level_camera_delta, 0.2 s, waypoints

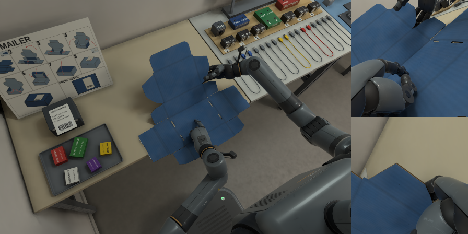R 177 840 589, -87 1 -49, -33 72 61, 57, tips 17 10 124, 27 83 125, 6 84 124, -16 85 120. L 164 953 353, -8 95 31, 32 32 -89, 0, tips 36 -77 95, 30 -114 119, 6 -40 64, -13 -38 60. Base. Camera 1791, 6 90 42, 100 -7 0

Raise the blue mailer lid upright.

R506495489511499504499t500500500i500500500m500498501r500498500 L500509502495500500500t500500501i499510504m500500500r500500500 B500500500
